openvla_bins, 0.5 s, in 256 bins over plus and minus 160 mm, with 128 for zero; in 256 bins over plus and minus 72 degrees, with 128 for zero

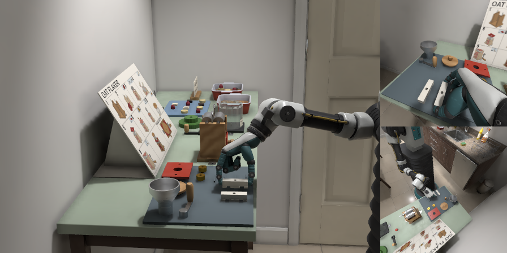R 121 147 1337, -3 98 -20, -99 -1 12, 42, tips 15 7 124, 14 84 125, 7 44 65, -9 41 57, -21 40 52. Base. Camera 609, -4 -95 -32

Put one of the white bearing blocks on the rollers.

119 54 148 128 128 128 71 128 128 128 128 128 128 128 129 126 127 130 127 128 129 128 128 128 128
